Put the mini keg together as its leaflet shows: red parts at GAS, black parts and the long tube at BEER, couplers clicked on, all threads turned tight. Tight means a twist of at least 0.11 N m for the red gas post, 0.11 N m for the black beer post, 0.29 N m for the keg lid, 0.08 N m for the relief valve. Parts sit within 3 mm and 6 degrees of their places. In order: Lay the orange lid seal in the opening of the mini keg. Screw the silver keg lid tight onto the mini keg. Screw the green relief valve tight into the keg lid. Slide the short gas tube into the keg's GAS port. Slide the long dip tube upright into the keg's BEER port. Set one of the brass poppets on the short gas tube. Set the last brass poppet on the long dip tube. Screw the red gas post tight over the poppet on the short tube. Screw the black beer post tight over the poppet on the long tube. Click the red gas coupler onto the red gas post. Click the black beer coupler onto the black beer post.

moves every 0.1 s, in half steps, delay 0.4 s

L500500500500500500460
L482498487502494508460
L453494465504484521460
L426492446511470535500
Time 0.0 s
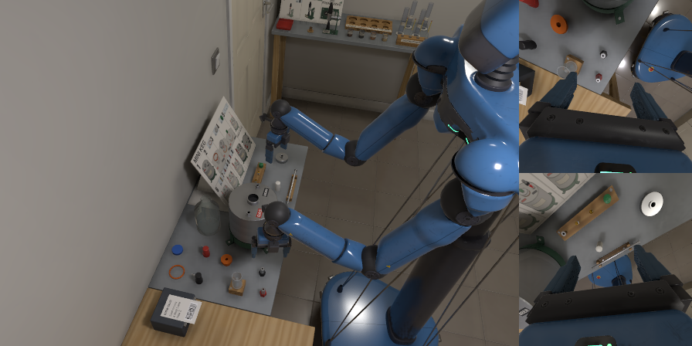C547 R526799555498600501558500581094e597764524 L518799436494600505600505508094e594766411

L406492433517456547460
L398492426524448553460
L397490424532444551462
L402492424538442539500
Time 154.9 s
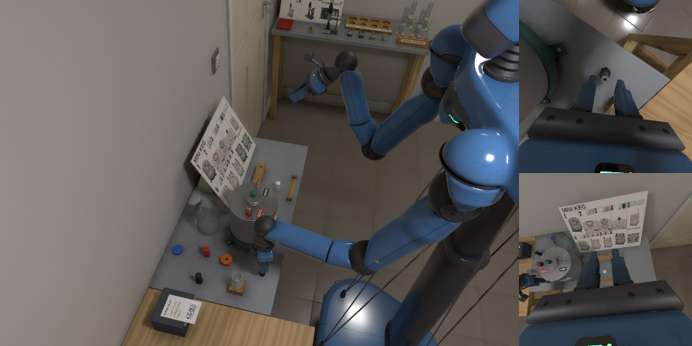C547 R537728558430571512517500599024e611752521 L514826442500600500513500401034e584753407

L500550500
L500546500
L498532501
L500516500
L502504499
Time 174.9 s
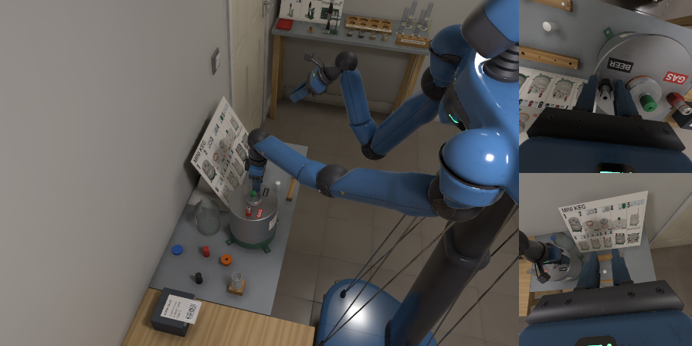C547 R537728558430571512517500599024e611752521 L507792505500600500502500400032e561719448

L500498500500396500500
L500500500500396500500
L500500500500420500500
L500500500500462500500
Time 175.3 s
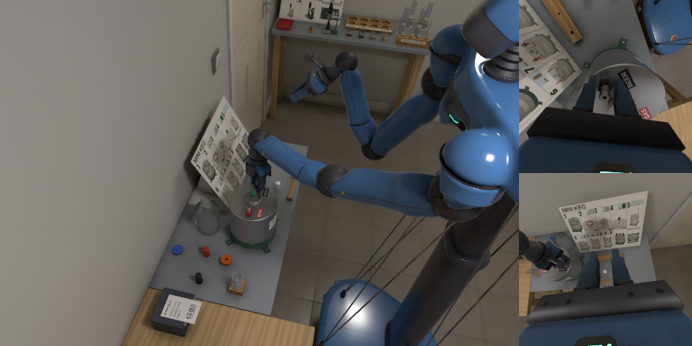C547 R537728558430571512517500599024e611752521 L507792505500600500573500432032e561719448

hold
hold
L500498500500500500479
hold
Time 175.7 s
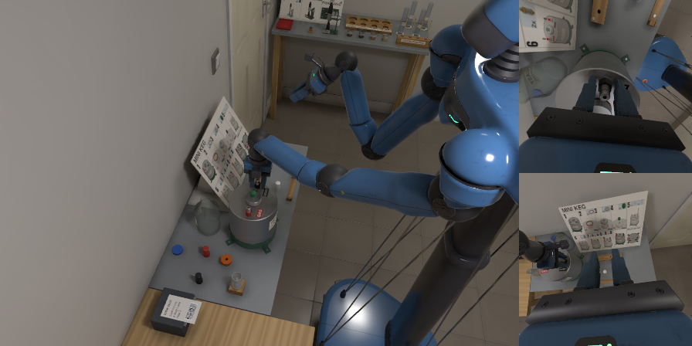C547 R537728558430571512517500599024e611752521 L507792505500600500600500491032e561719448

hold
L502500499
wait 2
L503500500500508500500
L503500500500546500500
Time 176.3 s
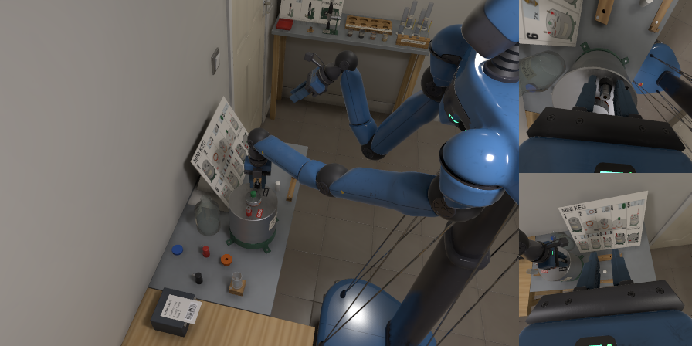C547 R537728558430571512517500599024e611752521 L507792506500600500600500493026e561719448

L503500500500586500500
L503500500500602500500
L503500500500604500500
L503500500500604500500
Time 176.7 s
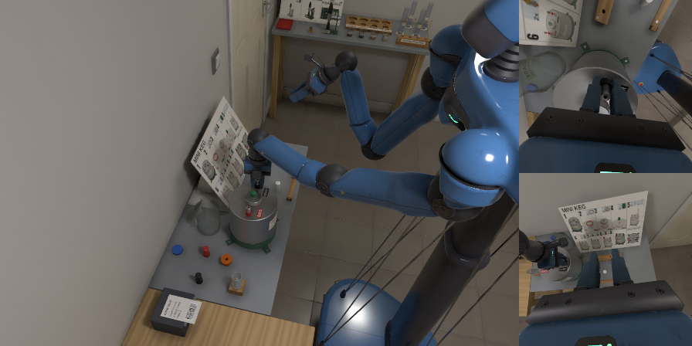C547 R537728558430571512517500599024e611752521 L507792506500600500599500485020e561719448

L503500500500606500500
L503500500500606500500
L503500500500604500500
L503500500500606500500
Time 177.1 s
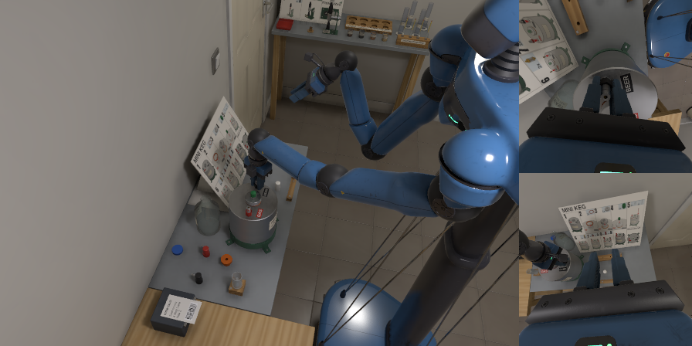C547 R537728558430571512517500599024e611752521 L507792506500600500561500421020e561719448

L503500500500606500500
L503500500500604500500
L503500500500604500500
L503500500500606500500
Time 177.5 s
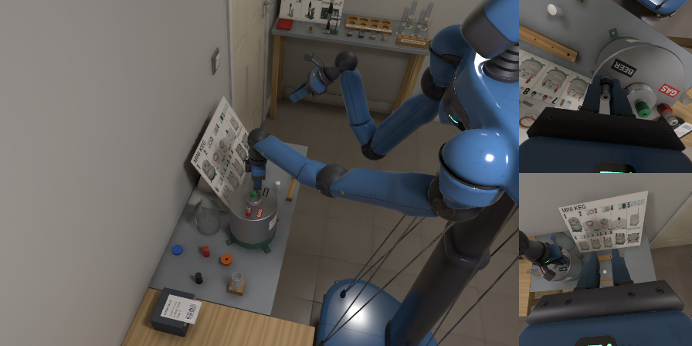C547 R537728558430571512517500599024e611752521 L507792506500600500485500401020e561719448

L503500500500604500500
L503500500499606498500
L503500500499606498500
L503500500500604500500
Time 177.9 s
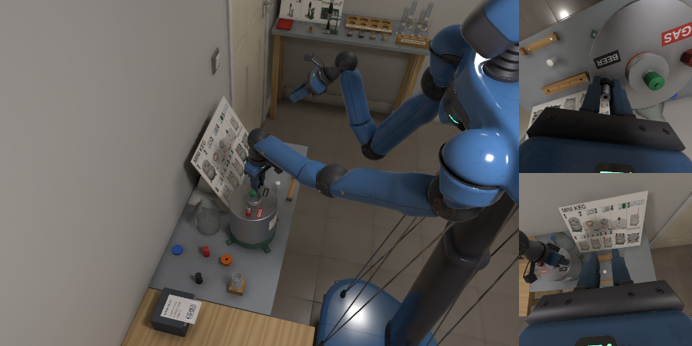C547 R537728558430571512517500599024e611752521 L507792506500600500418500442020e561719448

L503500500500604500500
L503500500500606500500
L503500500500604500500
L503500500499604498500
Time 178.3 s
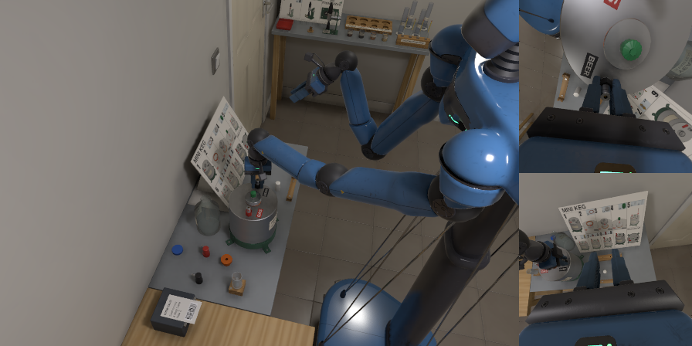C547 R537728558430571512517500599024e611752521 L507792506500600500402500519020e561719448

L503500500499606498500
L503500500500604500500
L503500500500604500500
L503500500499606498500
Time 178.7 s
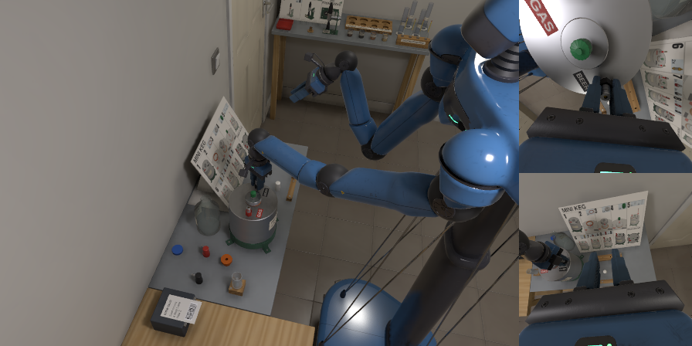C547 R537728558430571512517500599024e611752521 L507792506500600500446500584020e561718448

L503500500500598500500
L503500500500560500500
hold
hold
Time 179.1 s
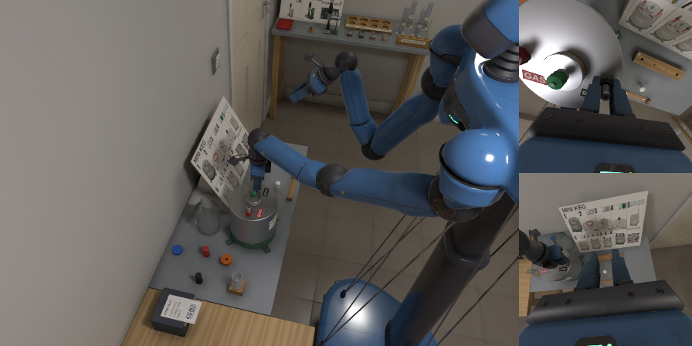C547 R537728558430571512517500599024e611752521 L507792506500600500523500597020e561718448

hold
L503500500500500500512
hold
hold
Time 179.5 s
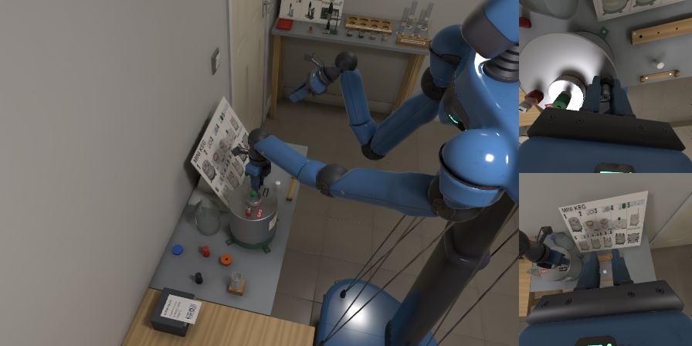C547 R537728558430571512517500599024e611752521 L507792506499600500557501582020e561719448

hold
L500498500500476500500
L499498498500436500500
L499498498500410500500
L499500498500402500500
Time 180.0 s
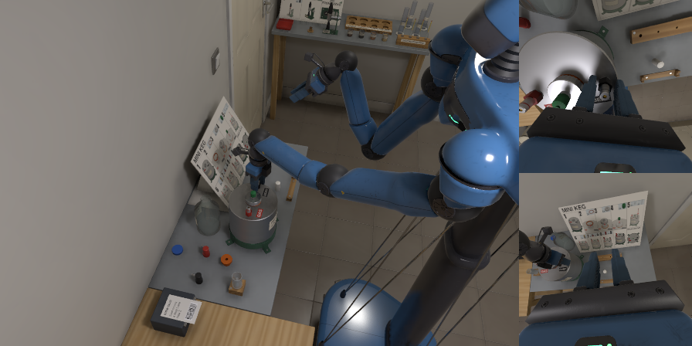C547 R537728558430571512517500599024e612752521 L508792506500600500557501582032e561719448

L500500500500402500500
L500498500500402500500
L502498499500402500500
L502500499500402500500
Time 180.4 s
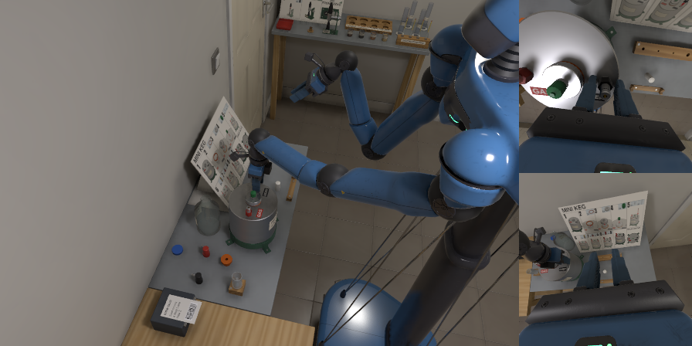C547 R537728558430571512517500599024e611752521 L507792506500600500509500600032e561719448

L502500499500402500500
L500498500500402500500
L500500500500402500500
L500500500500402500500
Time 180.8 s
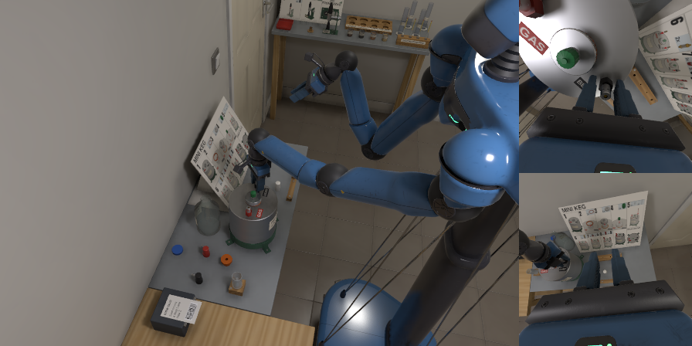C547 R537728558430571512517500599024e611752521 L507792505500600500438500578032e561719448

L500500500500402500500
L500498500500402500500
L500498500500402500500
L502500499500402500500
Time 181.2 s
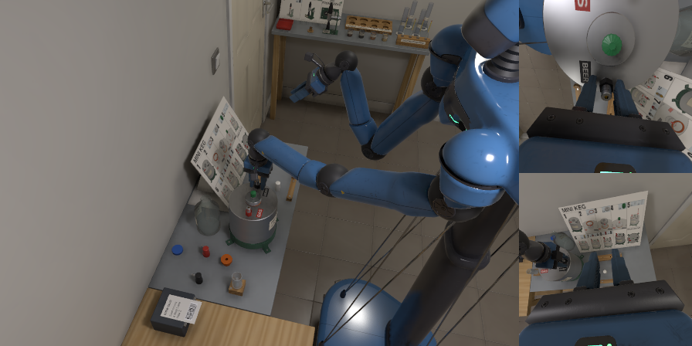C547 R537728558430571512517500599024e611752521 L507792505500600500401500514032e561719448

L502500499500402500500
L501498502500402500500
L501498502500402500500
L500500500500402500500
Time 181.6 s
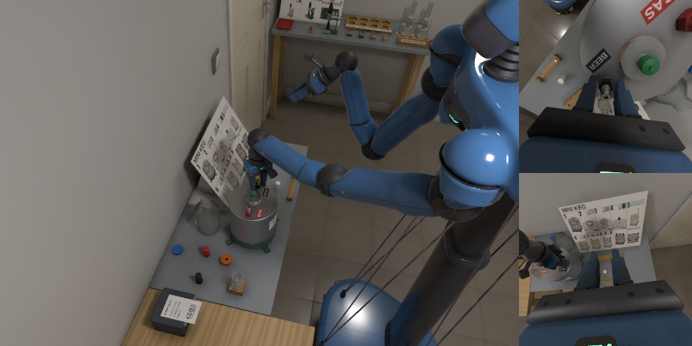C547 R537728558430571512517500599024e611752521 L507792505500600500419500442032e561719448

L499500498500402500500
L500498500500402500500
L500498500500424500500
L500500500500464500500
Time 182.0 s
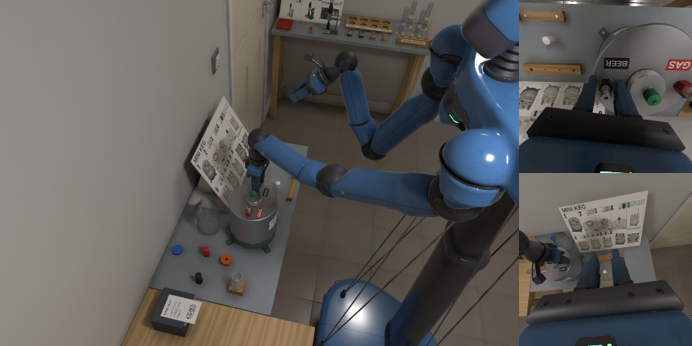C547 R537728558430571512517500599024e611752521 L508792506500600500481500402032e561719448

hold
hold
L500498500500500500479
hold
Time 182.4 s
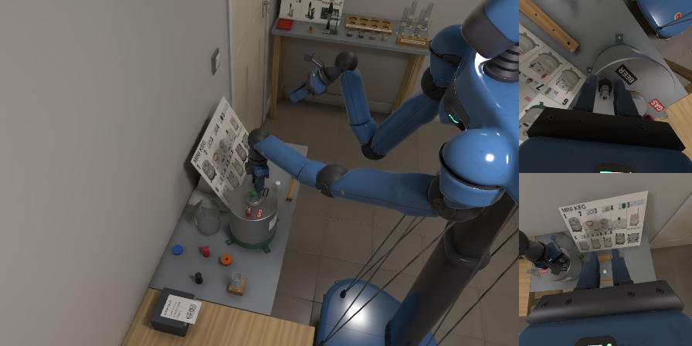C547 R537728558430571512517500599024e611752521 L507792506500600500542500409032e561719448

hold
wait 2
L502500499
L502500499500508500500
L502500499500544500500
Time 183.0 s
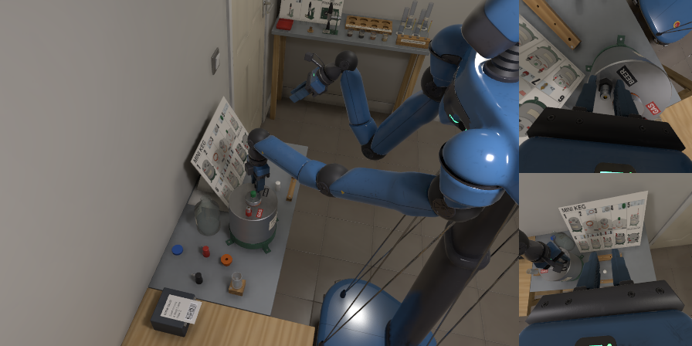C547 R537728558430571512517500599024e611752521 L507792506500600500543500410021e561719448

L502500499500580500500
L502500499500596500500
L502500499500598500500
L502500499500598500500
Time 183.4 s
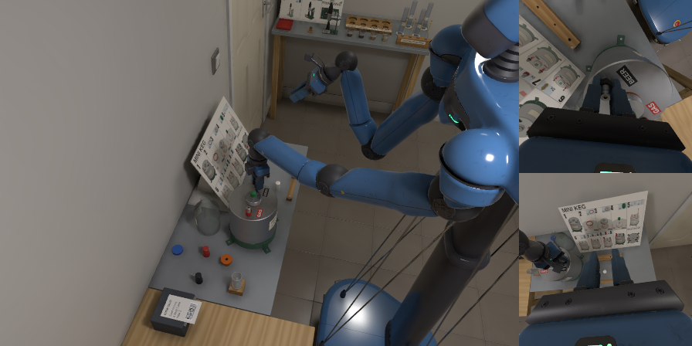C547 R537728558430571512517500599024e611752521 L507792506500600500537500407020e561719448

L501500502500600500500
L501500502500600500500
L501500502502598499500
L503500500502598499500
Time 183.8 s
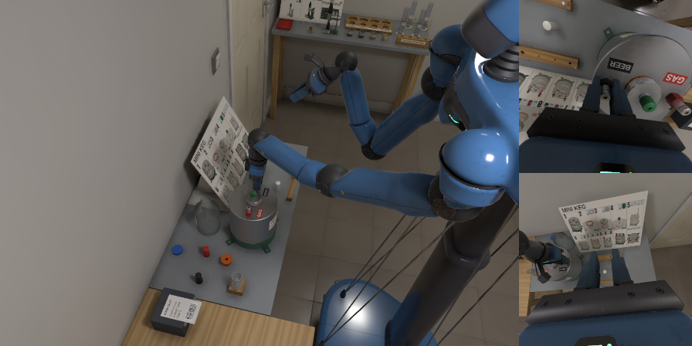C547 R537728558430571512517500599024e611752521 L507792505500600500465500406020e561719448

L503500500500600500500
L503500500500598500500
L503500500502598499500
L503500500500600500500
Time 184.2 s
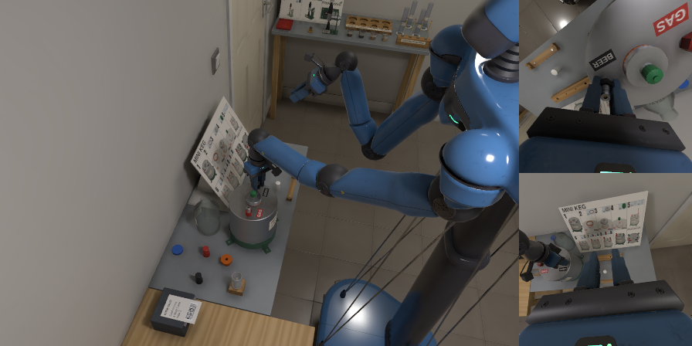C547 R537728558430571512517500599024e611752521 L507792505500600500410500457020e561719448

L503500500500600500500
L504500502499600498500
L504500502500598500500
L504500502502598499500
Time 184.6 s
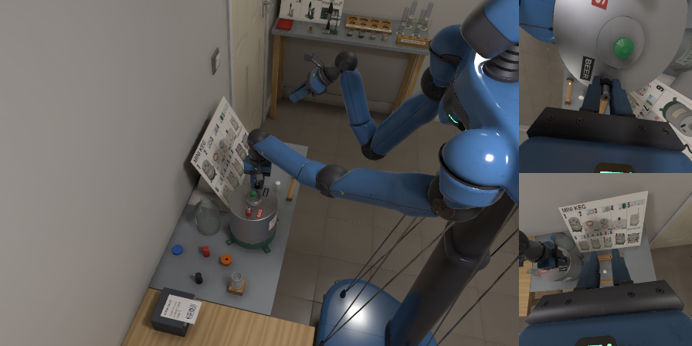C547 R537728558430571512517500599024e611752521 L507792505500600500405500531020e561719448

L504500499499594498500
L504500499500560500500
L502500499
hold
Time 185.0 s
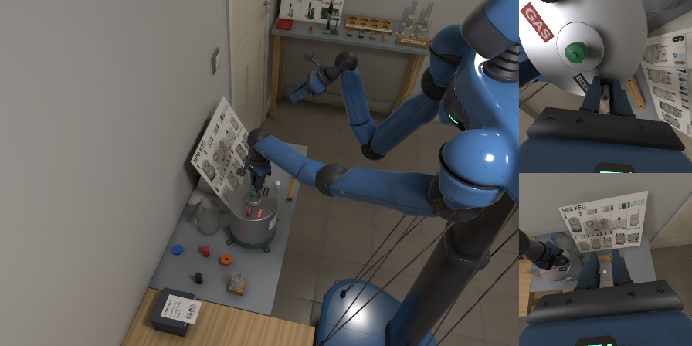C547 R537728558430571512517500599024e611752521 L507792505500600500453500588020e561719448

hold
L500500500500502500519
hold
hold
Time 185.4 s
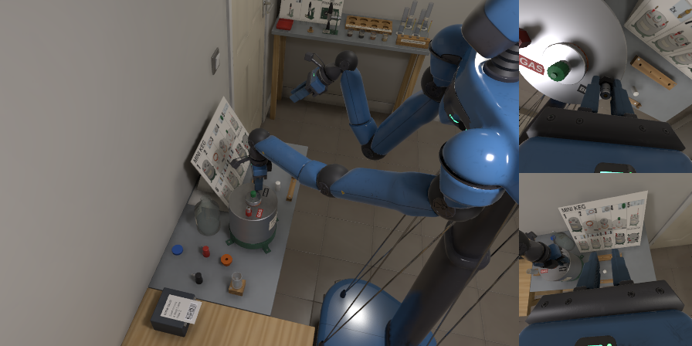C547 R537728558430571512517500599024e612752521 L508792506500600500486500599023e561719448

hold
hold
hold
L500480500
L500446500
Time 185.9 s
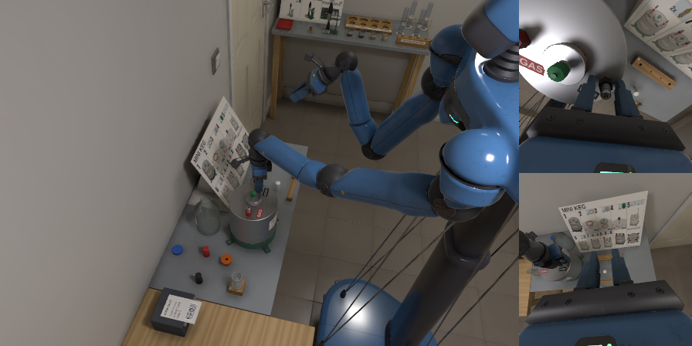C547 R537728558430571512517500599024e611752521 L508792506500600500486500599042e561719448

L492430493504482505500
L479434485512450513500
L470442480520428517500
L468448476527418517500
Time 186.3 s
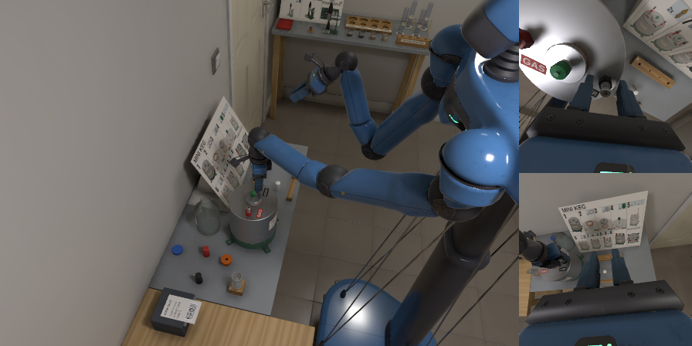C547 R537728558430571512517500599024e611752521 L507786506500600500487500599042e562720447

L467454479532414516500
L470458483535414511500
L474458485539416509500
L475460486541416505500
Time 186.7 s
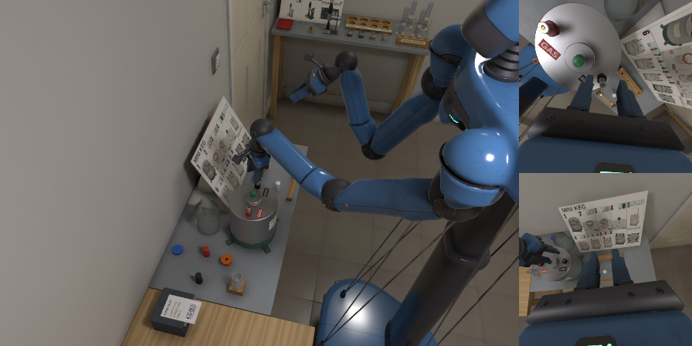C547 R537728558430571512517500599024e611752521 L502773502485598511443482580042e566730440

L475460486544418500500
L475462483548420494500
L477464485548422492500
L478464484549422486500
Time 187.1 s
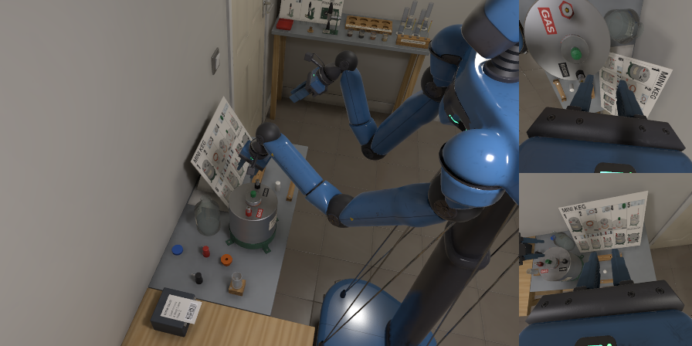C547 R537728558430571512517500599024e611752521 L495763498467591523410462521042e570737433

L478464484551422482500
L478466484549424479500
L478468484548426474500
L479468481549426472500
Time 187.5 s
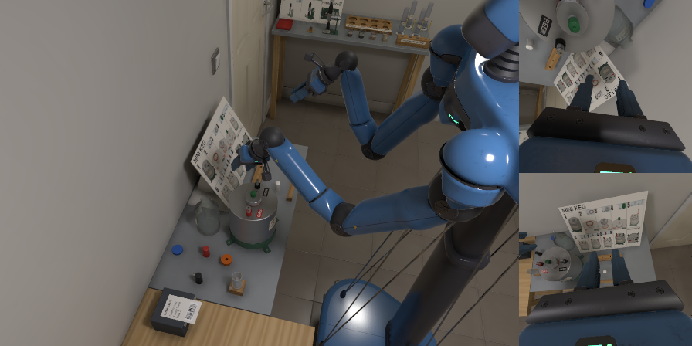C547 R537728558430571512517500599024e611752521 L490755495455583532416473452042e571741429

L480470480546426468500
L479470478544426465500
L479472478542426462500
L478476477538426460500
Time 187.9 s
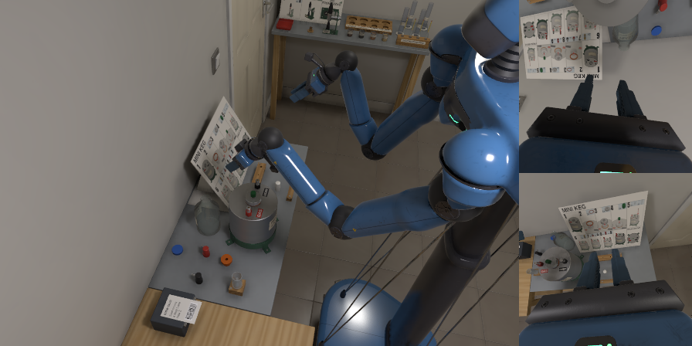C547 R537728558430571512517500599024e611752521 L485748491450579535457513411042e569740427

L477478475534424458500
L477480475531422458500
L476482471526422458500
L475486469521422457500
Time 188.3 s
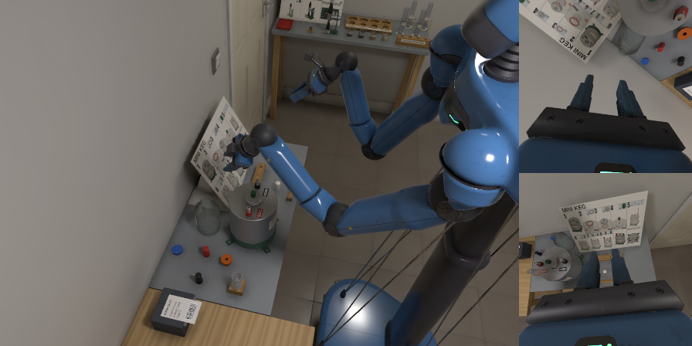C547 R537728558430571512517500599024e611752521 L480742486453582533520546413042e563736428

L474490467516420458500
L474492465512418459500
L472496461508416460500
L470498463502416462500
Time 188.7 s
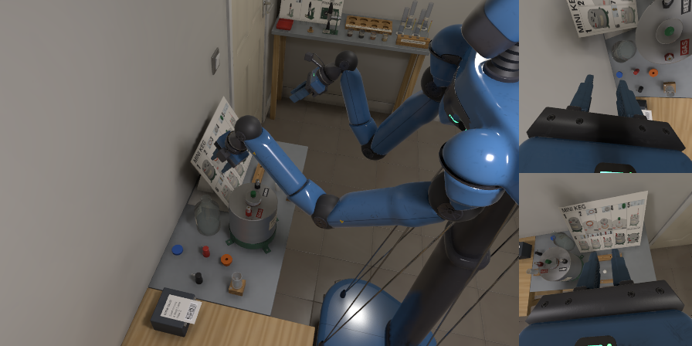C547 R537728558430571512517500599024e612752521 L475738479464590526577544454042e554727429

L469500461497420465500
L470500463494428472500
L473500463493438478500
L476500468493450483500
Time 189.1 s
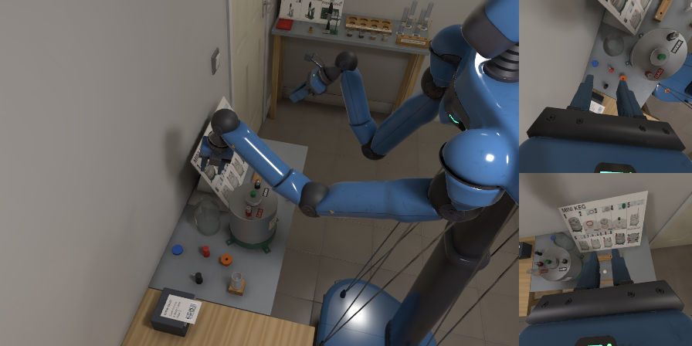C547 R537728558430571512517500599024e612752521 L468737471481597513597517515042e543714430

L481502474493462488500
L489504485495476494500
L495504494498488497500
hold
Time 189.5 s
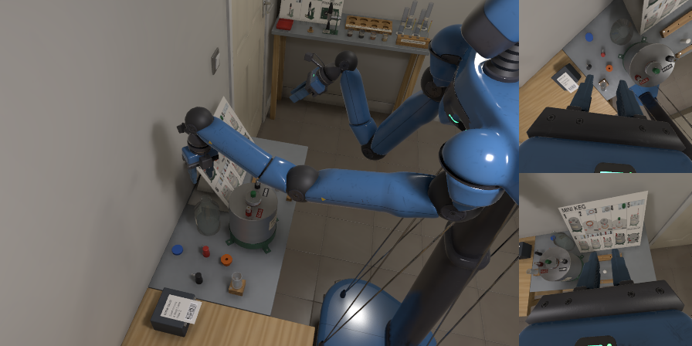C547 R537728558430571512517500599024e612752521 L462738463497600503581501559042e535698429

hold
hold
hold
R500502500 L500502500
